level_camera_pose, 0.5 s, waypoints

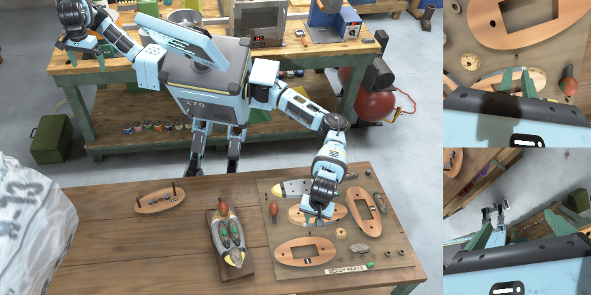R -518 777 1139, 0 100 0, -96 0 27, 110. L 317 1155 680, 0 100 1, -93 -1 36, 20. Base. Camera 1221, -1 74 67, 100 1 0
R370694535500600500404500527110 L579789420500600501407499536020 B500500500

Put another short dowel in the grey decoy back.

L579792415500600500403500525020
